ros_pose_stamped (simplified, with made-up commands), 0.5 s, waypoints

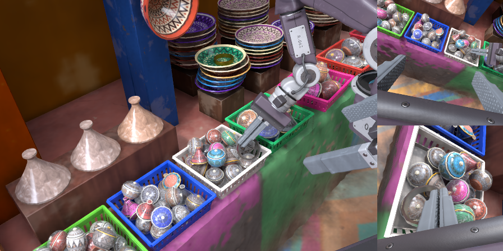R 309 -407 112, 67 -9 -73, 59 -54 60, 3. L 368 16 453, 27 -68 -68, -86 -48 14, 110. Camera 668 335 790, -21 -78 -59, -94 32 -10
right_pose: {position: {x: 0.3088, y: -0.4069, z: 0.1117}, orientation: {x: 0.825, y: 0.431, z: 0.298, w: 0.210}}
right_gripper: {position: 0.0030}
left_pose: {position: {x: 0.3682, y: 0.0159, z: 0.4532}, orientation: {x: 0.804, y: -0.441, z: 0.308, w: 0.253}}
left_gripper: {position: 0.1100}

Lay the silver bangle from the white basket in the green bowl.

right_pose: {position: {x: 0.3118, y: -0.4128, z: 0.1506}, orientation: {x: 0.826, y: 0.429, z: 0.300, w: 0.210}}
right_gripper: {position: 0.0000}
left_pose: {position: {x: 0.3681, y: 0.0164, z: 0.4532}, orientation: {x: 0.804, y: -0.440, z: 0.309, w: 0.254}}
